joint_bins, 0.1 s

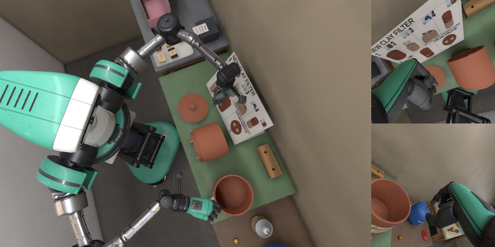R joints 86 51 -87 116 17 -61 60, 593 -125 300, 55 -15 -82, 81 34 48, 14, tips 15 27 124, 15 67 125, 6 44 74, -9 41 66, -21 39 59. L joints 106 69 -89 99 102 -102 85, 434 291 331, -42 -54 -73, -43 -59 69, 0, tips 21 -44 80, 17 -48 125, 6 -43 74, -10 -40 66, -22 -39 60. Torso joints 277. Base. Camera 498 -1 1191, -17 18 -97, 92 38 -9

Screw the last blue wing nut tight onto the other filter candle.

128 128 128 128 128 128 128 36 128 128 128 128 128 128 128 128 128 128 128 128 128 128 128 128 128 128 128 128 128 128 0 128 128 128 128 128 128 128 128 128 128 128 128 128 128 128 128 128 129 131
